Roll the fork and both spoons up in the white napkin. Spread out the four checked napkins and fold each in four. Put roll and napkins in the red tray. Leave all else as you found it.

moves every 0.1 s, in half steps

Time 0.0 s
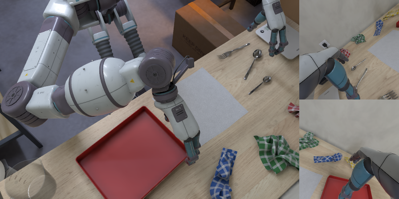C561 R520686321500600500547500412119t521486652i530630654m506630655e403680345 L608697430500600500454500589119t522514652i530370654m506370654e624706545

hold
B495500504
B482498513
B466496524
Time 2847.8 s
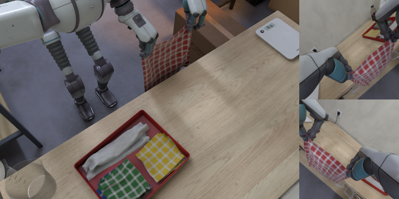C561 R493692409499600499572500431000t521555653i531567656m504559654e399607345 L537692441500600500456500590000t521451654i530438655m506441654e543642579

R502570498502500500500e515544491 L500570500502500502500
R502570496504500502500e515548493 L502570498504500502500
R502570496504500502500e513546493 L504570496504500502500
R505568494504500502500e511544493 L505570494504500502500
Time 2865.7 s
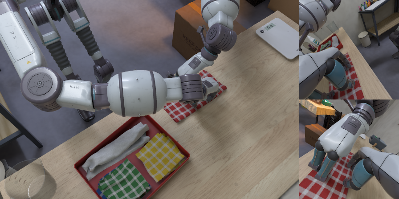C561 R549732379500600501580499560044t521526653i530590654m506590655e419670352 L534732399500600500580500560044t521474653i530410654m506410654e561664522

hold
hold
R500502500 L500502500
R502506500 L500504500
R502508500 L500506500
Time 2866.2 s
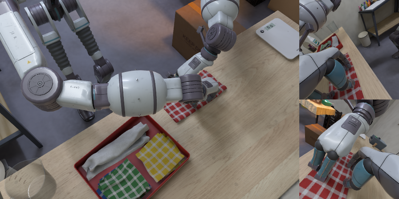C561 R549732379500600501580499560044t521526653i530590654m506590655e419671352 L534732399500600500580500560044t521474653i530410654m506410654e561664522

R500506500 L500508500
R500506500 L500508500
R500506500 L500506500
R500508500 L500508500
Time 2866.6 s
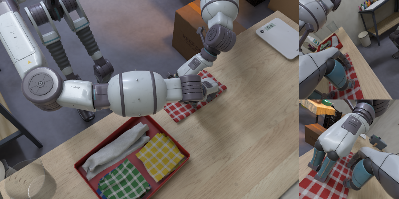C561 R549733379501600500580499560044t521526653i530590654m506590655e419671353 L534733398500600499580500560044t521474653i530410654m506410654e561664522

hold
R500508498
hold
R500508498500500500500 Li500499501
hold
Rt501500500i500501500 Lt500499500
Rt500504500i500497500m500496500 Lt500496500i500503500m500503500
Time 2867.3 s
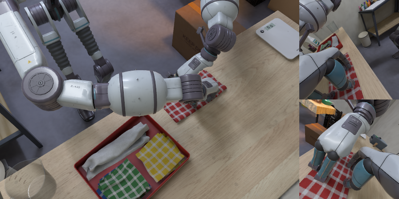C561 R549733379500600500580500560044t521526653i530590654m506590655e419671353 L534733398500600499580501560043t521474653i530411655m506410654e561665522

Rt500505500i500496500m500495500 Lt500495500i500506500m500505500
Rm500495500 Lt500495500
Rt500505500i500496500m500495500 Lt500496500i500506500m500505500
Rt500505500i500496500m500495500 Lt500496500i500506500m500505500
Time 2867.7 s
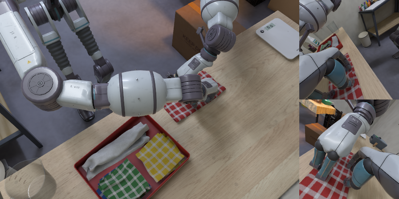C561 R549733379500600500580500560036t521529653i530585654m506584654e419671353 L534733398500600499580501560033t521469653i529416655m506415654e561665522

Ri500496500m500495500 Lt500496500i500506500m500505500
Rt500505500i500496500m500495500 Lt500496500i500506500m500505500
Rt501506500i500496500m500495500 Lt500496500i500507500m500505500
Ri500496500m500495500 Lt500496500i500507500m500505500
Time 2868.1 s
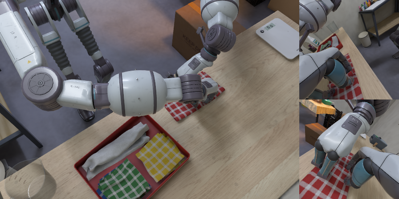C561 R549733379500600500580500560026t521532654i530580654m506578655e419671353 L534732398500600499580501560022t522464653i529422655m506422654e561665522

Rt501506500i500496501m500495500 Lt500496500i500507499m500505500
Rt500507500i500496501m500495500 Lt500496500i501507499m500505500
Ri500495500m500495500 Lt500495500i501506500m500505500
Rt500507500i500493500m500495500 Lt500495500i500505500m500505500
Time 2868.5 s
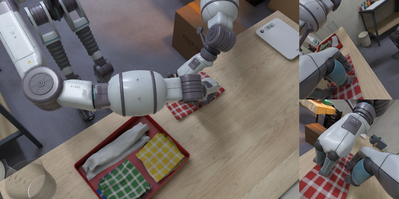C561 R549733379500600500580500560015t521538654i530575655m506572655e419671353 L534733398500600499580500560010t522460653i530430655m506428654e561665522

Rt500507500i500493500m500494500 Lt500495500i500505500m500505500
Rt500508499i500493499m500494499 Lt500495500i500506500m500505500
Rt500508499i500492499m500494500 Lt500495500i500505500m500505500
Rt500508499i500493499m500495500 Lt500494500i500505499m500505500
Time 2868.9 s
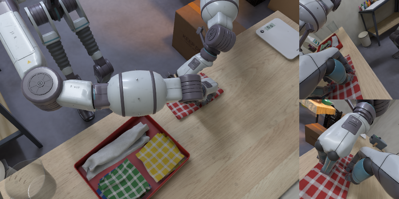C561 R549733379500600500580500560001t521544654i530567655m506564654e419671353 L534732398500600499580500560000t521456654i530436655m506434655e561665522

R502508500m500496500 Lt500497499i500503499m500505500
Rt501510497i500493498m501496498 Lt501484495i499512496m500505498
Rt502524492i499485494m501492496 Lt503471489i498520492m501509495
Rt504535485i498477489m501488493 Lt504462483i498526488m501511493
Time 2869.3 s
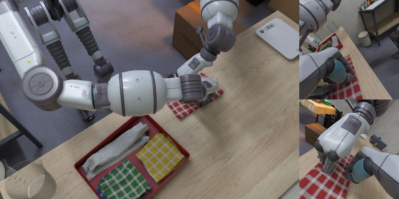C561 R549733379500600500580500560000t521545654i530565655m506563655e419671353 L534732398500600499580500560000t521455654i530437655m506437654e561665522

Rt504538483i498475488m501487493
Ri498476489
Rt503536484 Lm500509495
L502508502
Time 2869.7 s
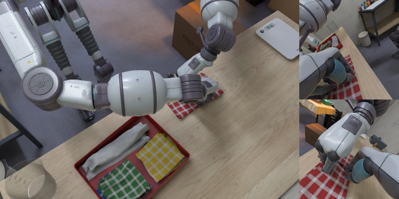C561 R549733379500600500580500560000t522547654i529565655m506561654e419671353 L534732398500600499580500560000t521455654i530437655m506439653e561665522

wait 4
R500510496 L502510500
hold
R502508496
hold
hold
R500510496 L500508500
hold
